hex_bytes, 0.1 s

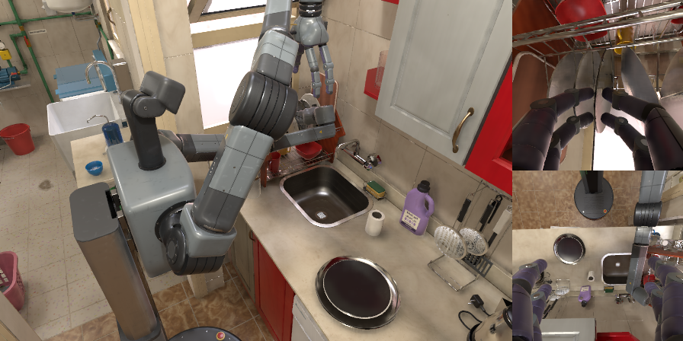R 136 401 954, 0 100 0, -46 0 89, 151, tips 22 -87 176, 22 87 176, -22 87 176, -22 -87 176. L 239 843 1529, -16 51 85, -98 3 -20, 11, tips 22 15 176, 22 -15 176, -22 -15 176, -22 15 176. Camera 1184, -1 61 79, 100 2 0

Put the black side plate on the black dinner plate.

800800800800800800000800800800800800800800800800800800800800800800800800800FCA800800800800800800800800800800800800
